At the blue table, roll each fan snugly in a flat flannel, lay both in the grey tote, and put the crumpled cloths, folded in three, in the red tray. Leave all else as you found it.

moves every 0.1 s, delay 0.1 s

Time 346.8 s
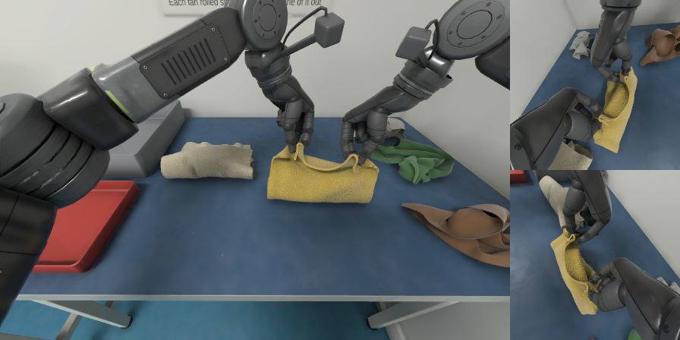C542 R553558325501592462450533580000t515540623i526555625m501554624r490543556l478542551e612532267 L522555331500594466430476433000t516458622i529447625m502448624r490457556l478458551e443529288 E500520

R498499515498503498500 L501506516
R499501515498503498500 L501507516500500500500
R499502514498503498500 L500509515
R499504514498503499500 L500511515e518504500
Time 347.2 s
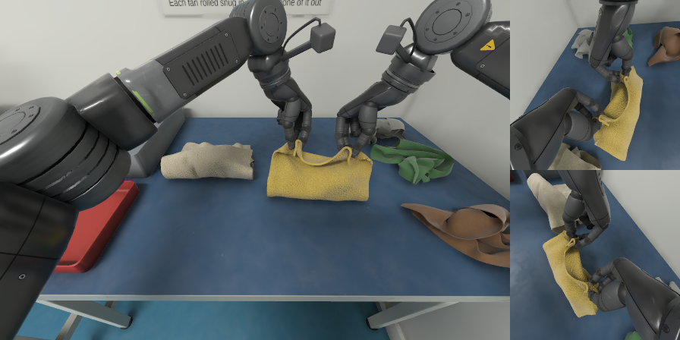C542 R553558331501591459454537581000t515540623i526554625m501554624r490543556l478542551e607532272 L523558338500594466429476433000t516458622i529447625m502448624r490457556l478458551e449530288 E500520

R499506514499503499500e488498509 L500512514e516501499
R499507514499503499500 L500511514e518502498
R499507513500503498500 L499511513
R499508512500503498500 L499512512502500500500
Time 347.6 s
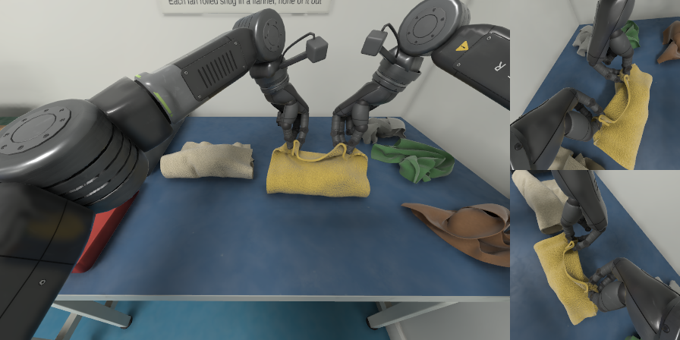C542 R553560336500590457458539582000t514540623i525554625m501554624r490543556l478542551e603530274 L523562343500594465429475434000t516458622i529447625m502448624r490457556l478458551e455530288 E500520

R499511511500504498500 L499514511503500500500
R499513511500504498500 L500515510504500500500
R499514511501503498500 L499514509504500500500
R500512509501503498500 L499512507504500500500
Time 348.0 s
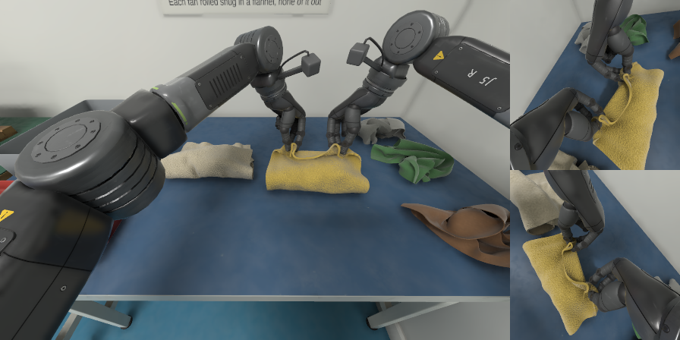C542 R553565341500590456462541583000t514540623i525554625m501554624r490543556l478542551e599532277 L523568349500595468429477433000t516458622i529447625m502448624r490457556l478458551e459533288 E500520

R499510506 L499509505504500500500
hold
R499504500
hold
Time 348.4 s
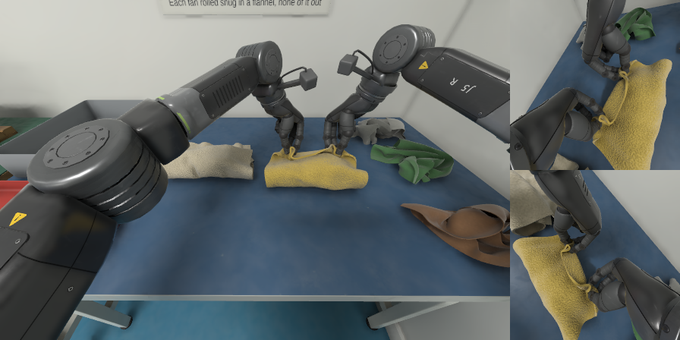C542 R553568345500590457465540585000t514540623i525554625m501554624r490543556l478542551e598533278 L524572352499596472429480432000t516458622i529447625m502448624r490457556l478458551e459536289 E500520

hold
hold
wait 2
L498499498
hold
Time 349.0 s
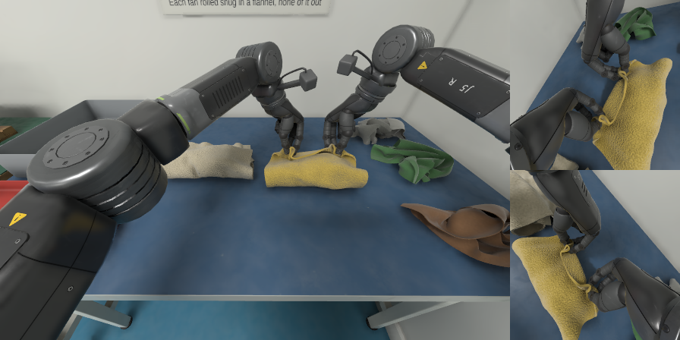C542 R553568345500590457465540585000t514540623i525554625m501554624r490543556l478542551e598533279 L524572352500596473429480432000t516458622i529447625m502448624r490457556l478458551e459536289 E500520

hold
hold
R500501500499501499500 L499499500
R500501503 L499500501
R500501507499501499500 L499501503500499499500
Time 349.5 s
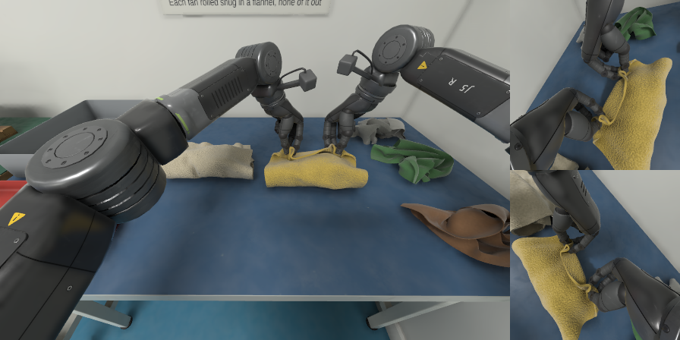C542 R553568345500590457466541585000t514540623i525554625m501554624r490543556l478542551e597533279 L523572352500596473429480432000t516458622i529447625m502448624r490457556l478458551e458536289 E500520

R500502508499501499500 L499503505
R500503509500501499500 L499503505
R500505508501502499500 L499503504501500500500
R500507506502502499500 L499503503502499500500
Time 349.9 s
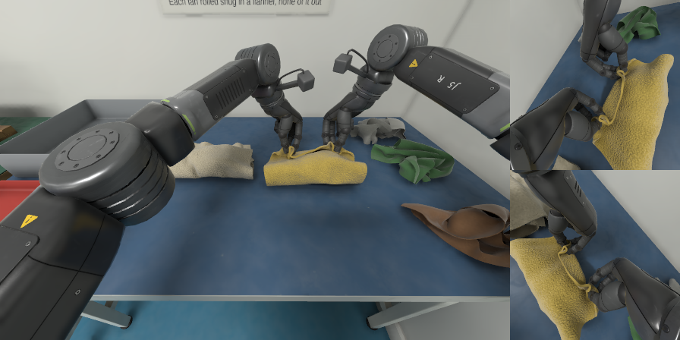C542 R553569349500590456467542585000t514540623i525554625m501554624r490543556l478542551e594533281 L524573354501596472430481432000t516458622i529447625m502448624r490457556l478458551e462536288 E500520

R500508505502502499500 L499504503503499500500
R500508503502501499500 L499504502
R499508502502501499500 L498502501502499500500
hold
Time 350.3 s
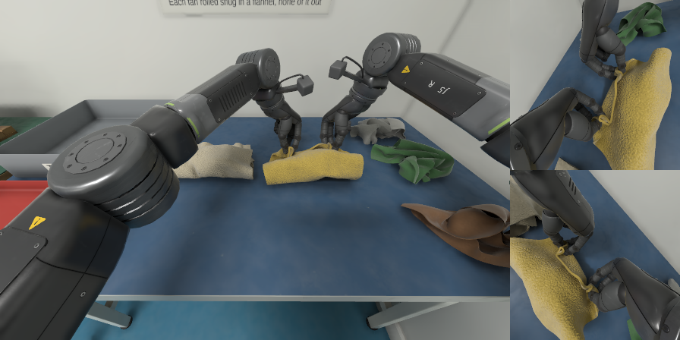C542 R553572352500591458470540586000t514540623i525554625m501554624r490543556l478542551e593534281 L523575356501597475430482430000t516458622i529447625m502448624r490457556l478458551e463537288 E500520

hold
L499499497
hold
hold
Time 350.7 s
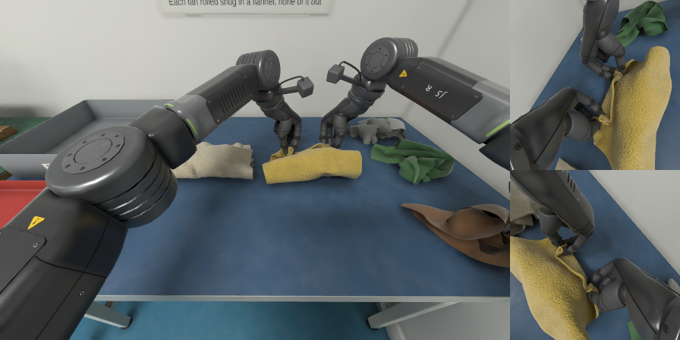C542 R553573352500591459471540587000t514540623i525554625m501554624r490543556l478542551e593534281 L524575356501597476431483430000t516458622i529447625m502448624r490457556l478458551e462537288 E500520

R499500498
R499500499t505526488i495488495m504489494r500500501l500499501 L498500499t503476489i492513495m503511494r500500501l500501501
R499501500501500500500t503507496i498501498m505501498r500498503l500500503 L498501501501499500500t501495497i494501498m503498498r500502504
R499501502t501487501i499514500m504514501r500498506l501498506 L499502503502499501500t499514501i496487500m502484501r500502508l501503505
R499502504502501500500t501481502i500517500m502517501l501498507 L499502504502499501500t498521502i496482500m500482501r500502508l501502504
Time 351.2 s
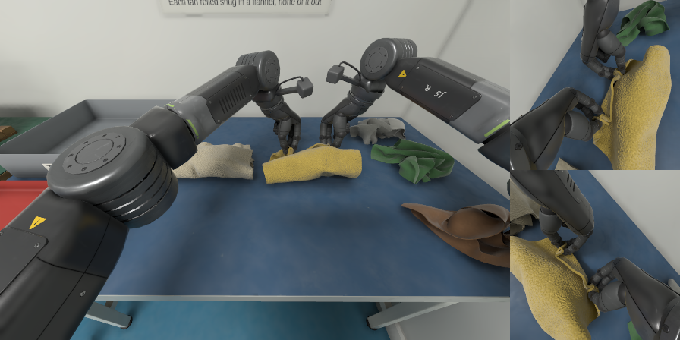C542 R553573353500591459471539587000t514541623i524556625m504555624r490542557l478541552e593535281 L523576357501597476431483430000t517458623i528445626m506446624r490458557l478459552e462538288 E500520

R498501505503501499500t500477502i500516500m502517501 L499501504502499501500t498523502i497483499m501482501
R499501505504501499500t500482501i500507500m501508500r500500502l500499503 L498500505502499500500t499512501i498491500m501492501r500501503l500500502
R499499505504501499500t501487500m500502500r500500502 L498499504503499500500t500503500i500498500m500498500
R500499506504501500500r500500502 L498499504503499500500r500500501l500500502
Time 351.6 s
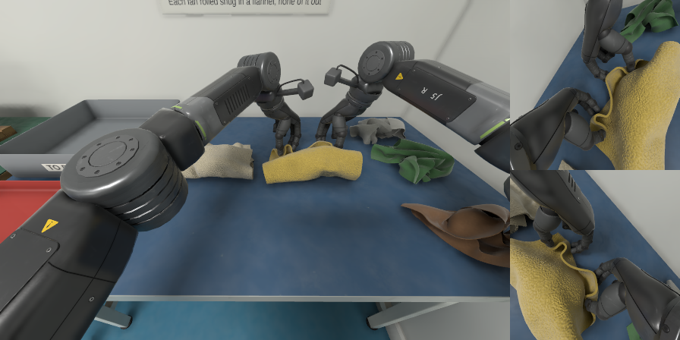C542 R553574355501592462472537589038t514521624i524573625m507574625r490540562l478539559e592535282 L523577359500598478432484428039t515480624i523426625m506426625r490460565l478461556e466538287 E500520

R500499506504501500500m500499500r500500502 L497499504503499501500m500502500
R500499506504501500500t501508500i500499500m500498500r500500502 L498499504503500500500i500501500m500501500l501500502
R500498506504501499500t501520497i499494499m500494498r500500499l501501498 L498498503503500500500
R500498506505502499500t502531493i499489497m499489496r500500497 L497498503504499500500
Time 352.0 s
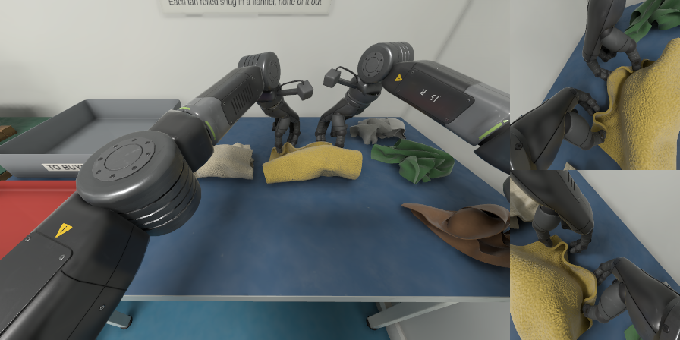C542 R553575358500594467473532591043t515515624i524573625m506573625r490540565l478539559e592535282 L523577363500598482433486427037t515479624i524427625m506428625r490460566l478461558e471538286 E500520

R499498505t502529492i499487497m499488496l501501497 L497498502l500500501e509501497
R500498503504501500500t501513497i500493499m500493499r500500497 L497498501e511500495
R500499501t498479506i501510503m501510504r500500502l500500502 L499498498501500500500e512500495
Rt498472507i501513503m501513504r500500504l500500502 L498499497501500500500
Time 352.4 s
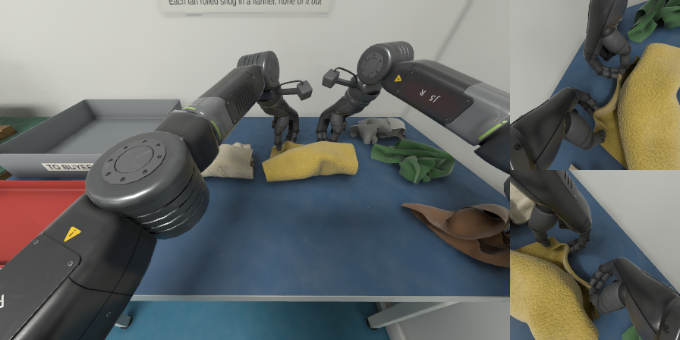C542 R554574360500596471475528593001t517545618i523561623m506561621r490540562l479540556e593535282 L523576365500599485434489426036t515479624i524428625m506428625r490460566l479461559e474537285 E500520

hold
R499499499t500492501i500503500m500503500l500499501
Rt500501500i500499500
hold
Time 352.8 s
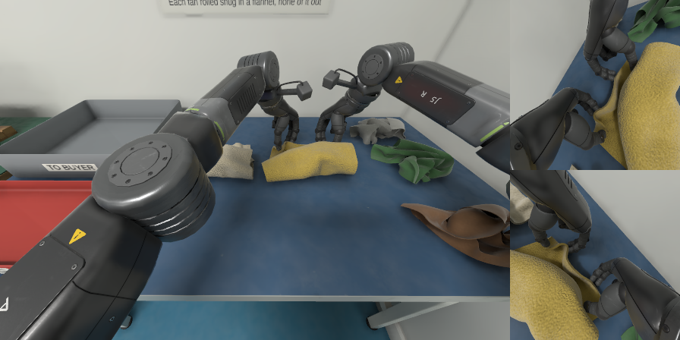C542 R554574361500596473475527593040t515519625i524574626m506573625r490540566l479540559e593535282 L523576365500599486434489426036t515479624i524428625m506428625r490460566l478461560e475537284 E500520

hold
hold
R499498498
R499498498
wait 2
R500494500502501500500 L498494498502500500500e482499505
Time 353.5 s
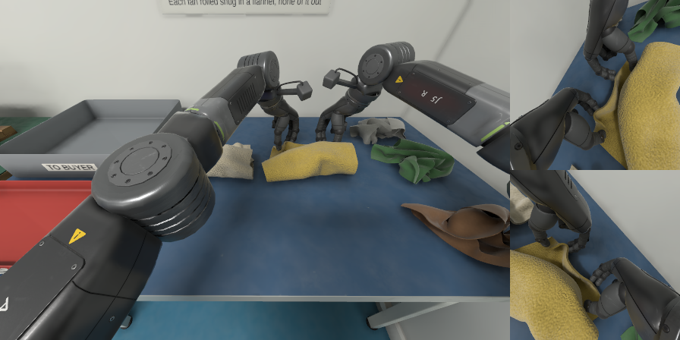C542 R554574361500596472475527593036t515521625i524572626m506573625r490540566l479539559e593535281 L523576365500599486434489426036t515479624i524428625m506428625r490460566l478461560e475537284 E500520

R500489501505502499500 L497489498504499500500e466496510
R501483501508502499500 L494483497506498500500e458493510
R500479501509502499500 L494477496507498499500
R502478500509502500500 L494474495507498499500
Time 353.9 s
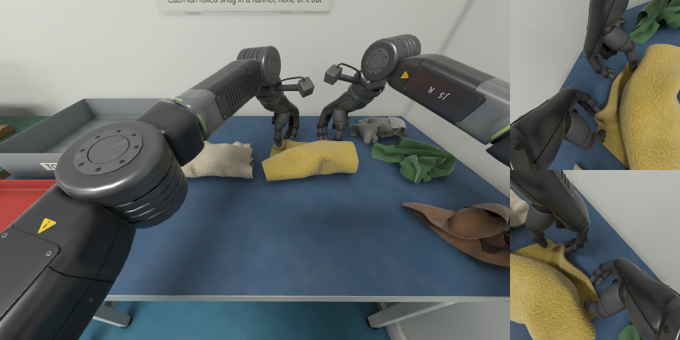C542 R554571361500597478477522595036t515521625i524572626m506573625r490540566l479539559e595534280 L522573365499600490435492425036t515479624i524428625m506428625r490460566l478461560e465535287 E500520

R502480498508502500500 L495477495505498500500
R503480497508502500500 L494479494503497500500
R502479495507502500500 L494479492502497500500
R502479492506502500500 L492479488502497499500
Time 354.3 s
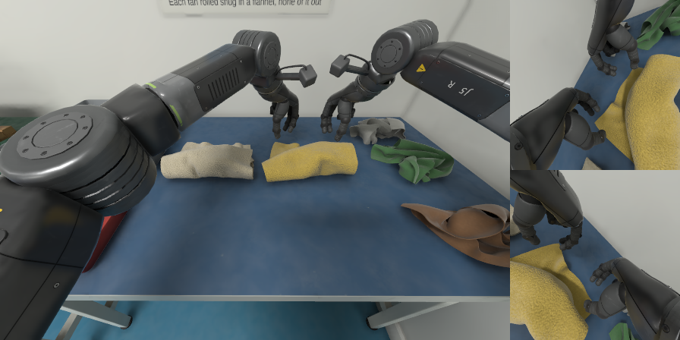C542 R555564362500599489479511597036t515521625i524572626m506573625r490540566l479539559e599531277 L521564365500600498437498423036t515479624i524428625m506428625r490460566l478461560e456531288 E500520

R502479489506502499500 L492479485502497500500
R503481487505501499500 L491480482501496500500
R503482486504501500500 L492482480501496500500e482484496
R503485487503500500500 L493485482
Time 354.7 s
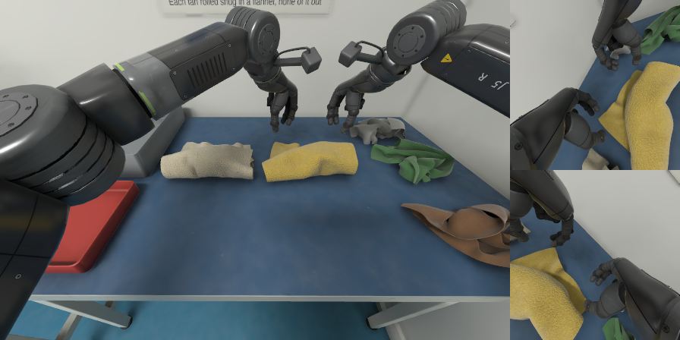C542 R557556359501600497482503598036t515521625i524572626m506573625r490540566l479539559e603529273 L518557360500600500440500420036t515479624i524428625m506428625r490460566l478461560e448526287 E500520

R502488489502501500500 L494489485500498500500
R500493493 L497494491
L498497496
hold
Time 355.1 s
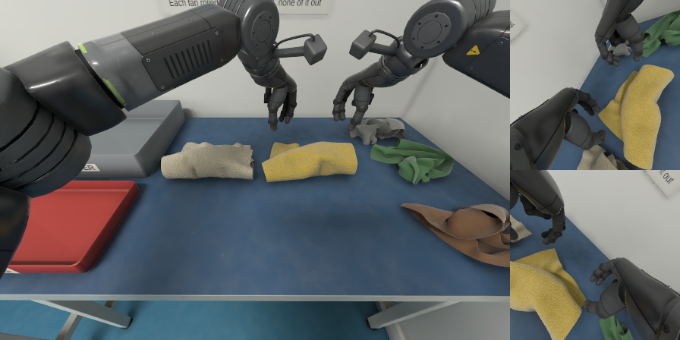C542 R558552356500600500483500599036t515521625i524572626m506573625r490540566l479539559e606528271 L516553355500600501443500418036t515479624i524428625m506428625r490460566l478461560e442521286 E500520

hold
hold
R497499497t500495500i500505500m500505501 L494499497500498500500t500506500i500494500m500494500
R495499496t500490500i500510500m500510501 L488499496500495500500t500512500i500488500m500488500
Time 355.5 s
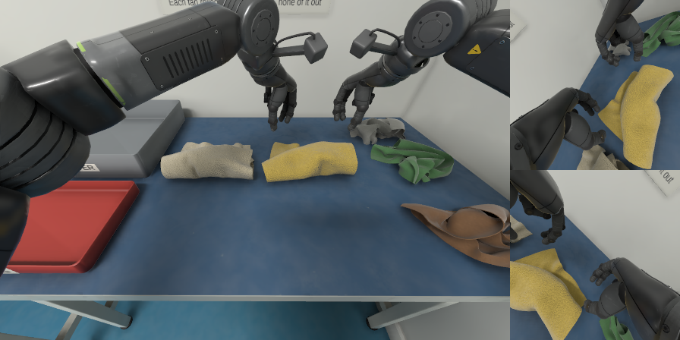C542 R558552355500600500483500599036t515521625i524572626m506573625r490540566l479539559e606527271 L516553355500600500443500418036t515479624i524428625m506427625r490460566l478461560e442521286 E500520

R493500494t500485500i500515500m500515500 L480500494500492500500t500516500i500484500m500484500
R491500493t500483500i500517500m500517500 L474500493500490499500t500518500i500483500m500483500
R490501492t500482499i500517499m500517499 L472501492500489500500t500518500i500484500m500483500
R490501492500501500500t500482498i500514499m500517499 L471501492500489500500t500517499i500484499m500483500
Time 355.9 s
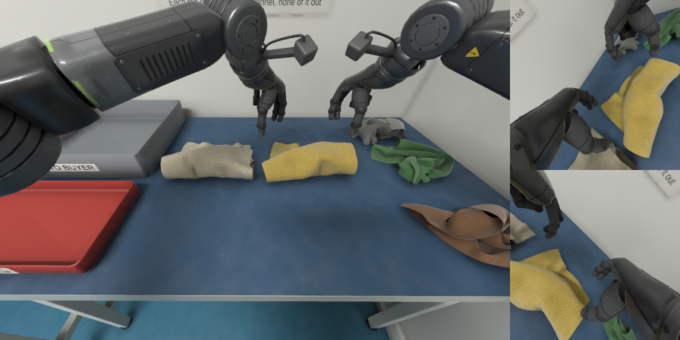C542 R555553354500600500483500599072t515504625i524591626m506591626r490540566l479539559e607527270 L509553353501600500452500412075t515498624i524408626m506408625r490460566l478461560e436520285 E500520

R490502492t500487498i500510499m500513499 L472501492500489500500
R490501492 L472501492500489500500i500494499e480494493
R490501492i500504499m500503500 L472501492500488500500
R490501492t500499500 L472501492500488500500t500501500m500499500
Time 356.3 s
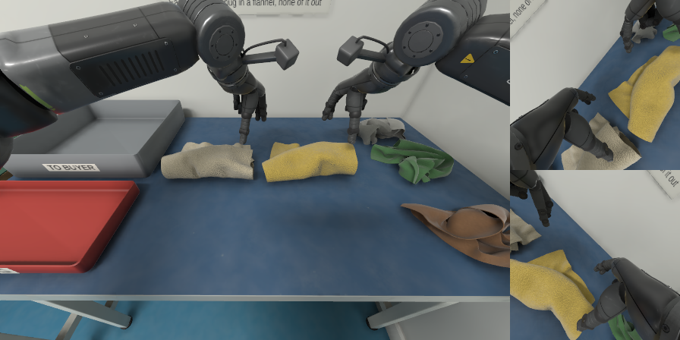C542 R552554351500600500484500599096t515488623i524603625m507606625r490540566l479539559e607527270 L498554350500600500466501406096t515511623i524394624m506394625r490460566l478461560e426518282 E500520

R490501492500501500500 L472502492499488500500
R489501492 L472501492499489500500
R489501492 L473500492500489500500
R490501492 L473501492500489500500e484496491
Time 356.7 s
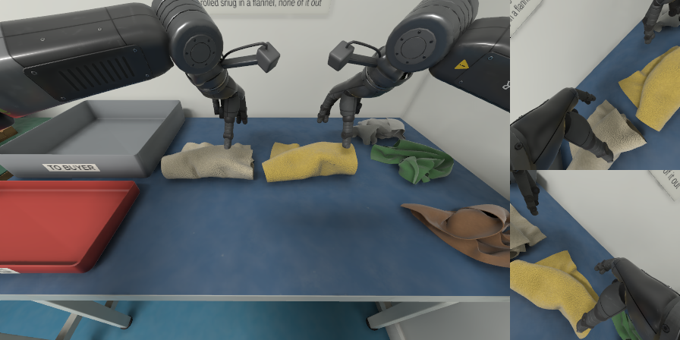C542 R548555348500600500485500599096t515488623i524605624m507607625r490540566l479539559e607527270 L488555347501600500481500402096t515512623i524395625m506394626r490460566l478461560e418517279 E500520

R492501493 L478501493500491500500
R494500494500501500500 L483500495500493500500
Re499498500 L491500497
L496499498
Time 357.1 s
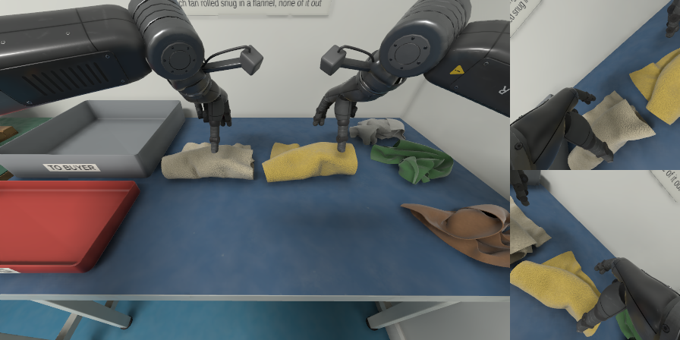C542 R545556346500600500485500599096t515488623i524605624m507607625r490540566l479539559e606527271 L480556345501600501493501400096t515512623i524395625m506394626r490460566l478461560e412515276 E500520

hold
hold
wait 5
R500499500 L500499500
hold
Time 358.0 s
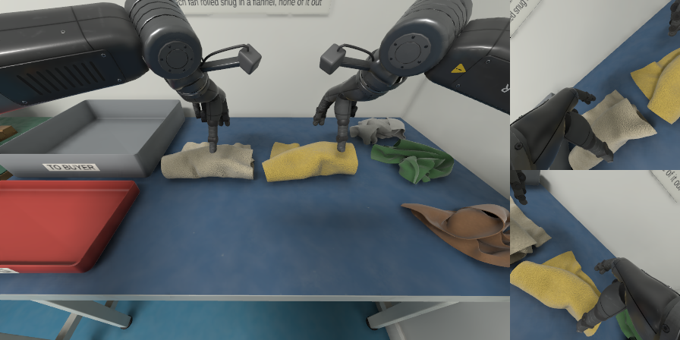C542 R545555346500600500485500599096t515488623i524605624m507607625r490540566l479539559e606526270 L480555345501600500493500400096t515512623i524395625m506394626r490460566l478461560e412515275 E500520

hold
hold
R499502498 L500503497
R499506497 L499507496
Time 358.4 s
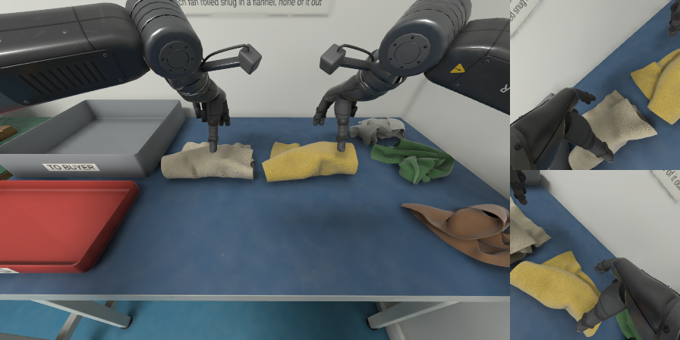C542 R545555346500600500485500599096t515488623i524605624m507607625r490540566l479539559e606526270 L480555345501600500493500400096t515512623i524395625m506394626r490460566l478461560e412515275 E500520

R500512497501500500500 L498513496499499501500
R500515497 L497516496
R500517497 L498518496
R499518498 L499518497
